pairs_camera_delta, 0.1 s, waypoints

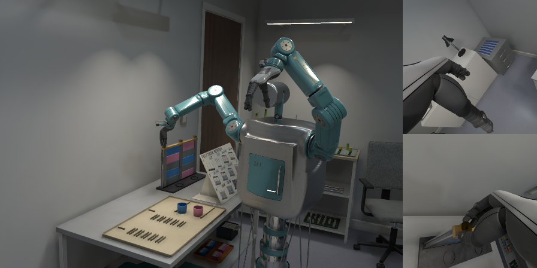R -225 63 2146, -4 98 18, -36 -19 92, 19, tips 16 29 124, 22 63 126, 4 64 125. L 196 -99 1240, -3 98 19, 70 -11 70, 96, tips 15 12 123, 21 -106 124, 4 -106 125. Base. Camera 750, 4 -98 -18

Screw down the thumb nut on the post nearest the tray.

R: position x=+1 y=+0 z=+0 rotation rx=-1.7 ry=+48.0 rz=+8.8 grip=-14 thumb thumb_x=+1 thumb_y=+14 thumb_z=-4 index index_x=-2 index_y=-12 index_z=-4 middle middle_x=+0 middle_y=-4 middle_z=-1 | L: position x=+0 y=+0 z=+0 rotation rx=-0.1 ry=+0.0 rz=+0.2 | base forward=+0 left=+0 turn_left=+0.0
